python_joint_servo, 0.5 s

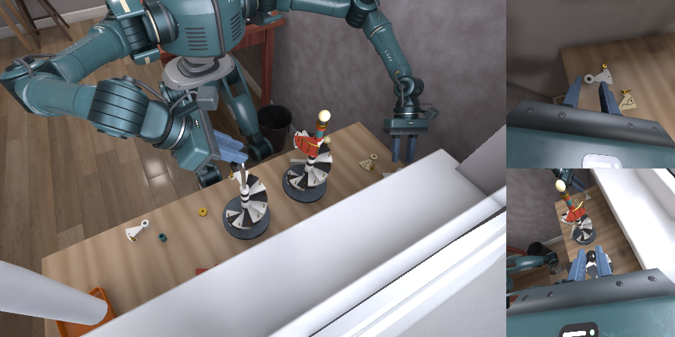R joints 103 47 -85 75 -52 74 -47, 567 -179 305, 17 69 -70, 97 -24 0, 18. L joints 84 49 -105 64 -60 30 -34, 672 323 46, 60 -37 -71, -52 -86 1, 33. Torso joints 301. Base. Camera 833 -307 677, -49 29 -82, 53 85 -1
right.servo_j([1.789, 0.825, -1.480, 1.309, -0.916, 1.299, -0.821])
right.gripper.move(0.018)
left.servo_j([1.469, 0.855, -1.833, 1.110, -1.039, 0.516, -0.594])
left.gripper.move(0.033)
torso.move(0.301)
base.move(0.000, 0.000, 0.000)

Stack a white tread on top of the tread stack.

right.servo_j([1.715, 0.846, -1.489, 1.372, -0.942, 1.216, -0.835])
right.gripper.move(0.000)
left.servo_j([1.387, 0.756, -1.769, 0.955, -0.983, 0.531, -0.691])
left.gripper.move(0.000)
